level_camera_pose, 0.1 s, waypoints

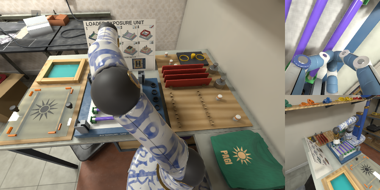R -139 486 467, -3 100 -1, -8 1 100, 0, tips 0 -4 145, 3 5 145, -7 3 145. Base. Head -5 53. Camera 580, 0 80 60, 100 0 0
R465621367497600499492501600000t500500500i500500500m500500500 B500500500 E500500

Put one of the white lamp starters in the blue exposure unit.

R465621367497600499492501600056t500533472i462475454m539478457 B500499500 E499500
